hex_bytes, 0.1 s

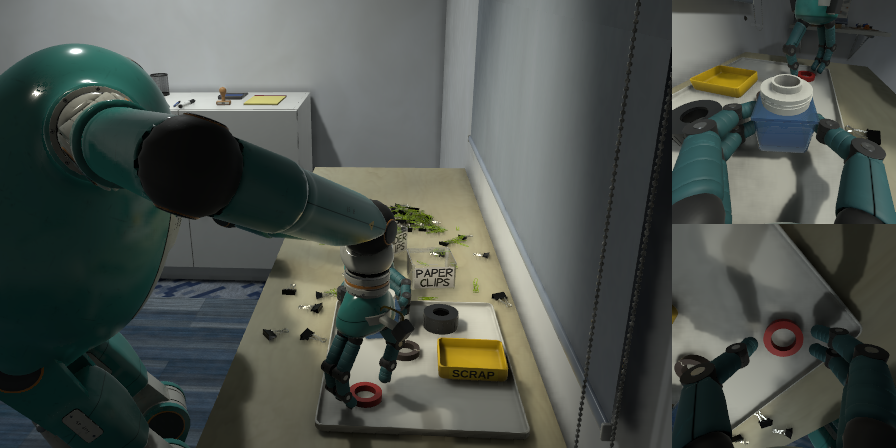R 33 530 771, -1 100 0, -76 -1 -65, 58, tips 0 -38 145, 12 37 146, -12 36 146. L 65 520 971, 11 26 -96, -99 -1 -11, 51, tips 0 35 145, 12 -33 146, -12 -33 146. Base. Camera 558, -1 35 94, 100 2 0

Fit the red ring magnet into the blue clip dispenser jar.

802800820800800800A2680084E8008007B58008007B1800800800800800800800B57800800800800800800800800800800800800
